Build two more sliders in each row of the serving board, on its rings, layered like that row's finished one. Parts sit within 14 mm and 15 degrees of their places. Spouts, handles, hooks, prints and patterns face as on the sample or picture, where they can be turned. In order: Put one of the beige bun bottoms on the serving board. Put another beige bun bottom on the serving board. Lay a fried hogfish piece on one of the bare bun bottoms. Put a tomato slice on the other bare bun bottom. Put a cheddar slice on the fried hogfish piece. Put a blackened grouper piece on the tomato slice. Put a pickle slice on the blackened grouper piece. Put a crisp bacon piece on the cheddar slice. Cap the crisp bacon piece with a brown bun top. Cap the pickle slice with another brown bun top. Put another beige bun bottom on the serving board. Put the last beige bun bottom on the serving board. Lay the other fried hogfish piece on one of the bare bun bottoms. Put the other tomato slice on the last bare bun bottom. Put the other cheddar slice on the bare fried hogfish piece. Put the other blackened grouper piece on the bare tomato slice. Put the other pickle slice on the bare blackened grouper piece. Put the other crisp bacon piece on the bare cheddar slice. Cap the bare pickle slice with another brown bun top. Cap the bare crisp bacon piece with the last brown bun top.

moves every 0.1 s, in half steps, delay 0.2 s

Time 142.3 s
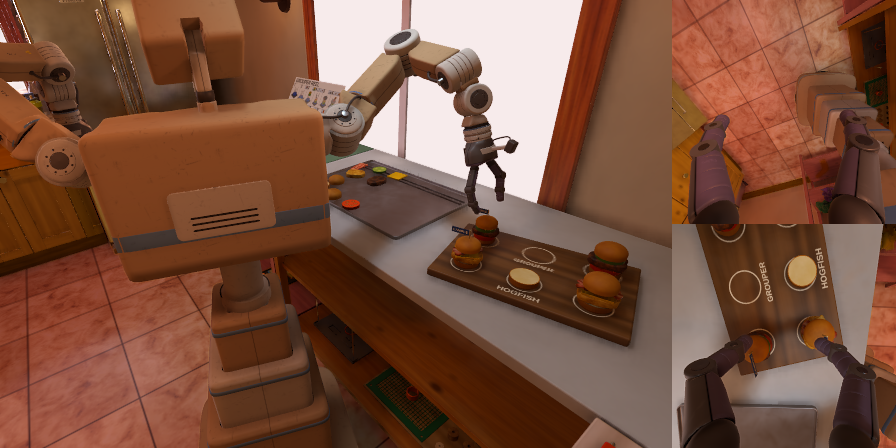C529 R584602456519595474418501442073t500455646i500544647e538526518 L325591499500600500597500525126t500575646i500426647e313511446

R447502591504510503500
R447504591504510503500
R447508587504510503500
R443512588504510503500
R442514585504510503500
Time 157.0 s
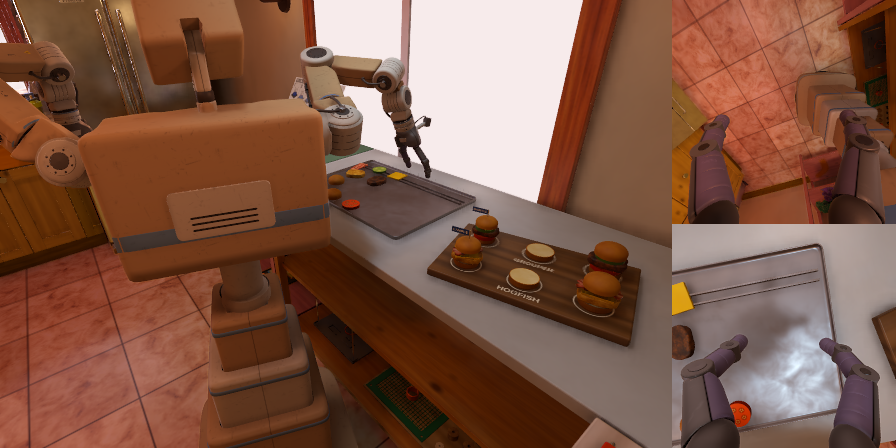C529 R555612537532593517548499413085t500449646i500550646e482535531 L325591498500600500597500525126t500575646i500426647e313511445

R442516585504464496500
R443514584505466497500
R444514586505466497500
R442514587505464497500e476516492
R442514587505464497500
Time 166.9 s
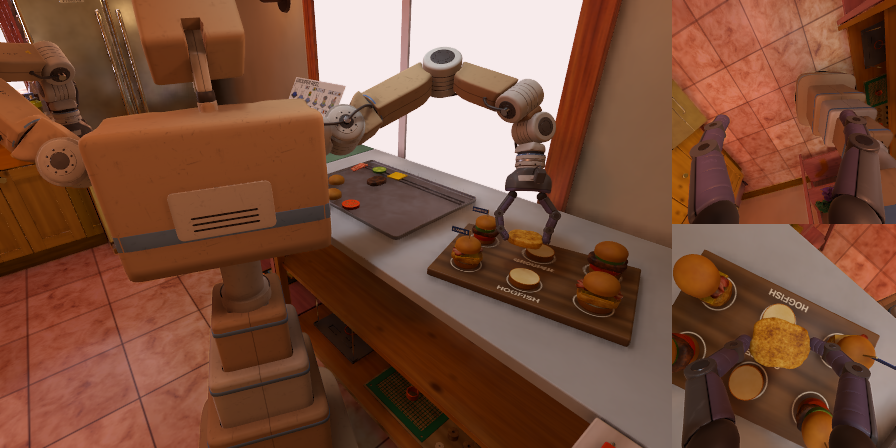C529 R600617425485588454405499531066t500454646i500536646e568540488 L326591498500600500597500525126t500575646i500426647e313512446

R498526483499506498500e512536488
R499508494
hold
hold
hold
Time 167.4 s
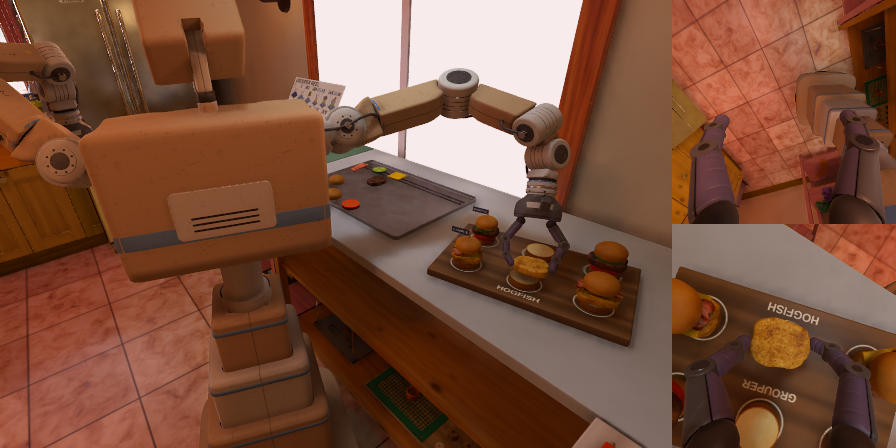C529 R601625419481587455408500539066t500454646i500536646e571546484 L326591499500600500597500525126t500575646i500426647e313512446

hold
R498498496
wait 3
R495508498
R495518498
R496518497
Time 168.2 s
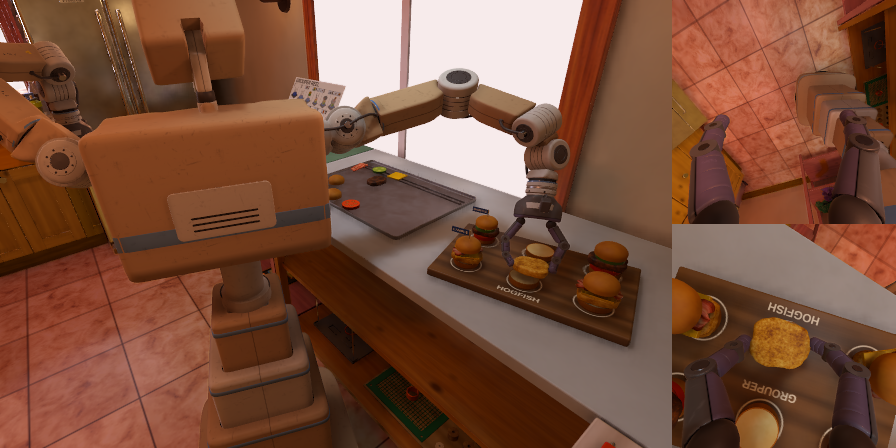C529 R600627419481587455408500539066t500454646i500536646e571547484 L326591498500600500597500525126t500575646i500426647e313512446

R499512498e503516501
R499506498
hold
hold
hold
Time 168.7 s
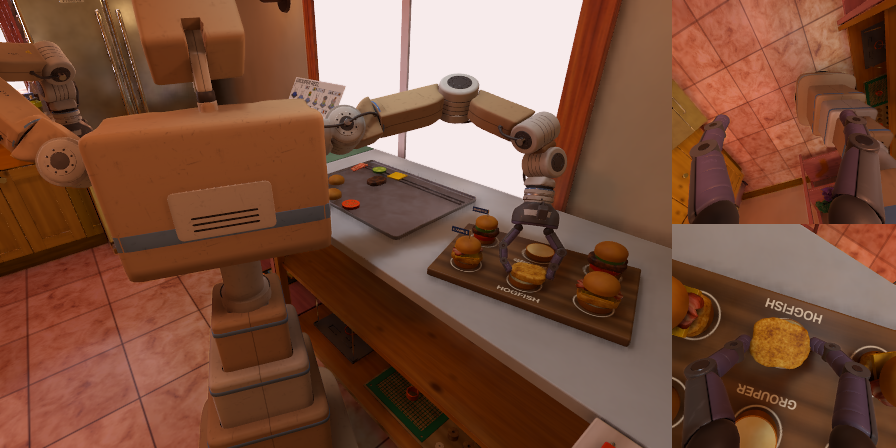C529 R600630419481587455408500539066t500454646i500536646e571549484 L326591498500600500597500525126t500575646i500426647e313512446

R498496496t500504500i500495500
R499494498t500501500i500498500
Rt500499500i500501500
R497492499t500496500i500503500
R497478499t500495500i500505500
R496460502t500492500i500513500
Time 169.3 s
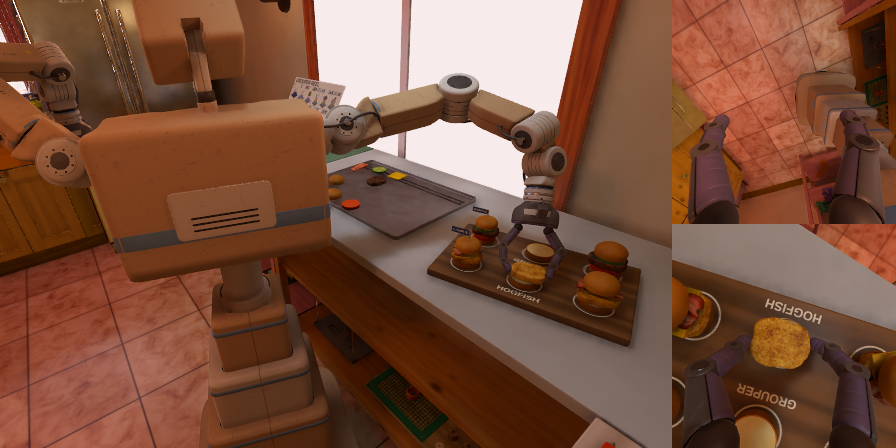C529 R600629419481587455408500539069t500452646i500538646e571549484 L326591498500600500597500525126t500575646i500426647e313512446

R487436513t500497500i500511500
R473418527503502501500t500502500
R460414545
R449426559502502499500
R440442572
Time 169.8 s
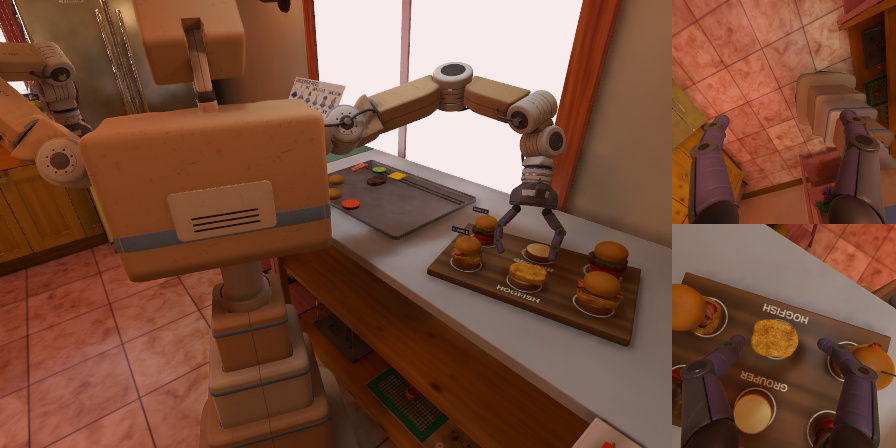C529 R596614424481588456408500539084t500448646i500549647e566538492 L326591498500600500597500525126t500575646i500426647e313512446

R434458578503502501500
R429476582505502502500
R431492581505502502500
R429500582504502500500
R428502585504502500500
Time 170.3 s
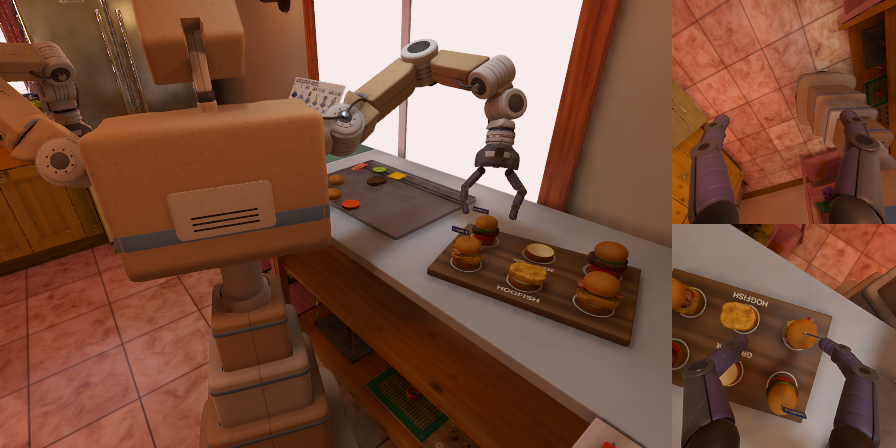C529 R579603445483589458408501540083t500450646i500549647e548530513 L325591499500600500597500525126t500575646i500426647e313511446

R430508584504504500500
R428512585
R429516582504502500500
R432520583504502500500
R432520583504502500500
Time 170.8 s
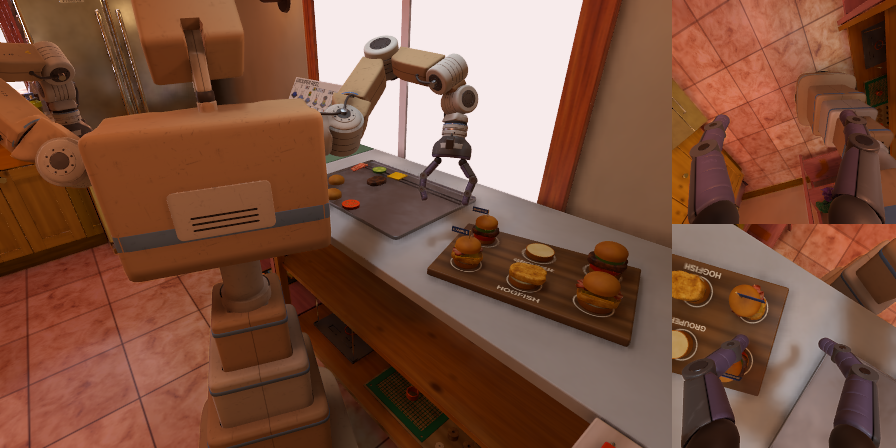C529 R560606468483590461409501541083t500450646i500549647e524529527 L325591499500600500597500525126t500575646i500426647e313511445

R433520580504502500500
R432520583504502500500
R433520582504502500500
R433520582504502500500
R434522584506502499500
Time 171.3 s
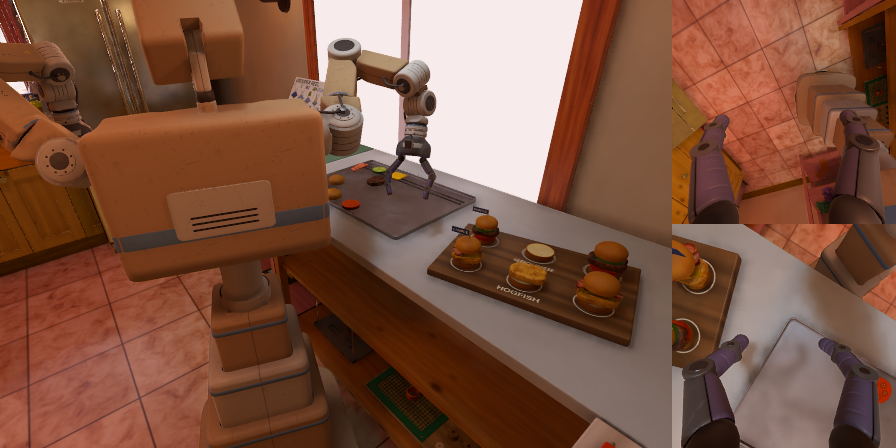C529 R540612493484592463409501542083t500450646i500549647e500530532 L325591498500600500597500525126t500575646i500426647e313511445

R433522585507504501500e446486486
R433520582e460476482
R433520585506502499500e461484484
R434522584e468496489
R439526579504502500500e485494492
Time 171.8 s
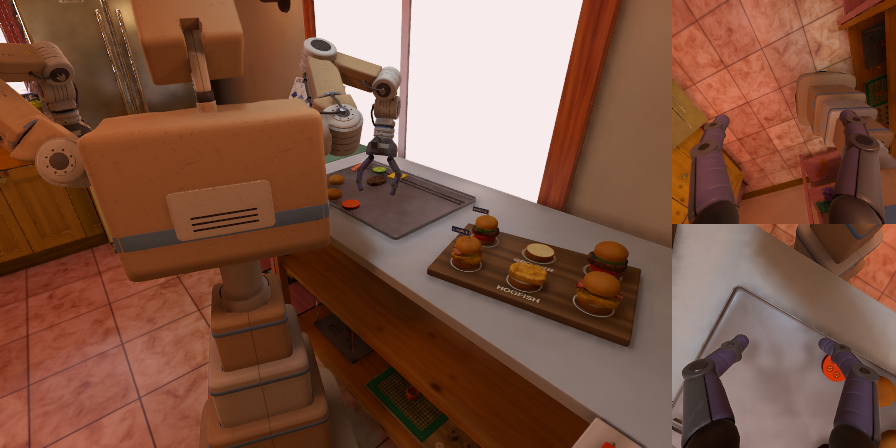C529 R521619516484593466410501544083t500450646i500549647e485527528 L325591498500600500597500525126t500575646i500426647e313511445

R443528575506502499500e494498496
R459530556
R475530535
R490518516
hold
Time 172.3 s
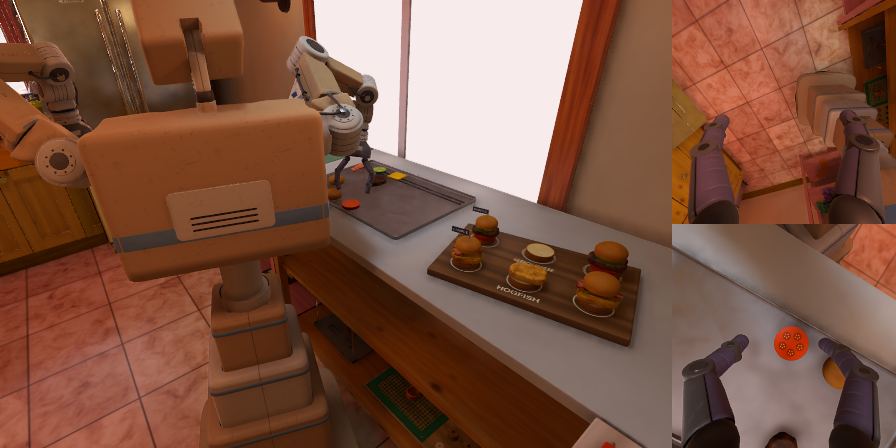C529 R508626532485594468410501544083t500450646i500549647e482529528 L325591498500600500597500525126t500575646i500426647e313512445

hold
hold
hold
hold
R504500498
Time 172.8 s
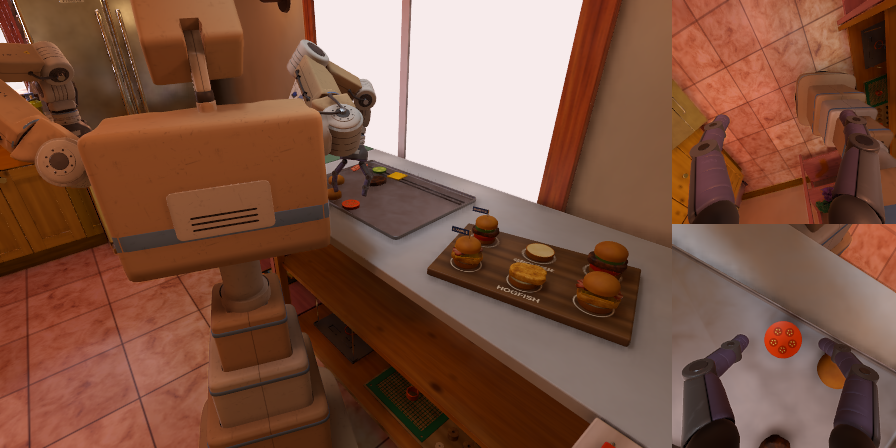C529 R507628534485594469411500545083t500450646i500549647e482530528 L325591498500600500597500525126t500575646i500426647e313512445

R506500499
hold
hold
hold
R499514498t500506500i500495500
R500532500
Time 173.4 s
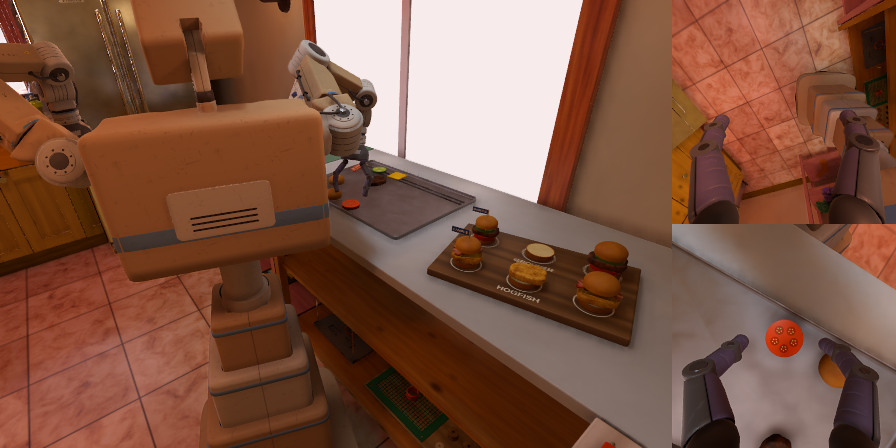C529 R508628534485594469411500545083t500450646i500549647e482530529 L325591498500600500597500525126t500575646i500426647e313512445

R502538499i500495500
R502536499i500496500
R501528497i500498500
R501518497t500499500i500495500
R501508497t500501500i500500501
